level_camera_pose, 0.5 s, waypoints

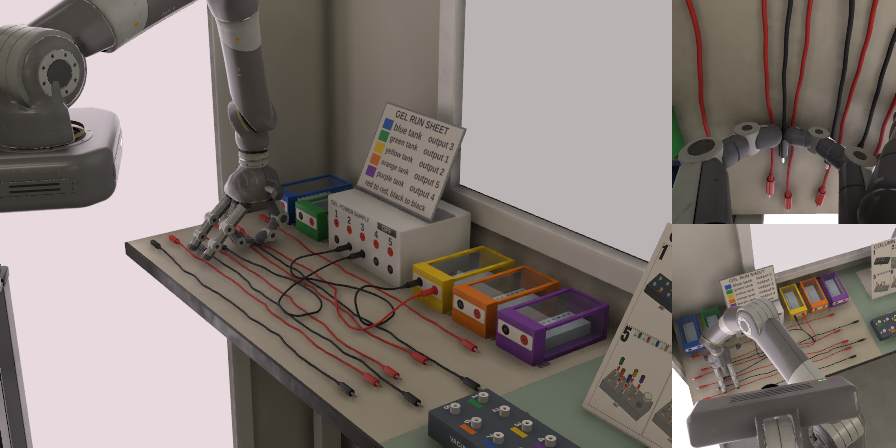R -182 804 1949, -3 100 -2, -83 -4 -56, 2, tips 0 -15 157, 30 124 157, 0 11 160, -30 124 157. Base. Camera 1590, -1 36 93, 100 1 0
R454701737497600498417496444002t500500500i500500500m500500500r500500500 B500500500

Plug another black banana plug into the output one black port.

R454701737496600498417496444000t500505497i500493506m500489495r500493506
